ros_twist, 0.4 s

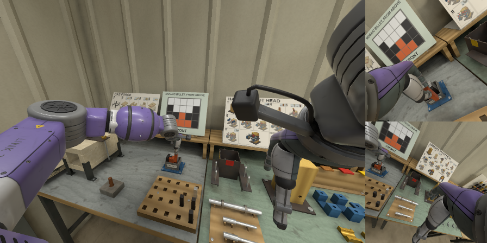R 409 -17 1103, 0 0 -100, 100 0 0, 96, tips 15 -12 123, 21 106 124, 4 106 125, -13 107 122. L 646 337 924, 5 10 -99, -95 -30 -8, 2, tips 15 -36 124, 16 -59 125, 7 -45 63, -10 -43 56. Base. Camera 187 46 1285, 82 46 -34, 49 -87 0

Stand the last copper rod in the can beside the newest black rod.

right_twist: {linear: {x: 0.000, y: 0.000, z: 0.000}, angular: {x: 0.00, y: 0.00, z: 0.00}}
right_gripper: {position: 0.096}
right_thumb: {thumb_x: 0.000, thumb_y: 0.000, thumb_z: 0.000}
right_index: {index_x: 0.000, index_y: 0.000, index_z: 0.000}
right_middle: {middle_x: 0.000, middle_y: 0.000, middle_z: 0.000}
right_ring: {ring_x: 0.000, ring_y: 0.000, ring_z: 0.000}
left_twist: {linear: {x: 0.047, y: 0.031, z: -0.010}, angular: {x: 0.04, y: 0.01, z: 0.00}}
left_gripper: {position: 0.000}
left_thumb: {thumb_x: 0.003, thumb_y: 0.000, thumb_z: 0.001}
left_index: {index_x: 0.000, index_y: 0.000, index_z: 0.000}
left_middle: {middle_x: 0.000, middle_y: 0.000, middle_z: 0.000}
left_ring: {ring_x: 0.000, ring_y: 0.000, ring_z: 0.000}
cmd_vel: {linear: {x: 0.000, y: 0.000}, angular: {z: 0.000}}
